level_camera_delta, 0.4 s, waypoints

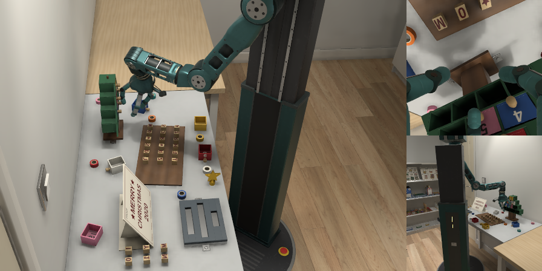R -231 1091 1455, -33 94 -5, -74 -29 -60, 69, tips 0 -43 153, 37 22 153, -37 21 153. Base. Camera 1228, 3 64 76, 100 -4 0

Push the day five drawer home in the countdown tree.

R497500500500500500501t500500500i500499500m499501500 B500500500
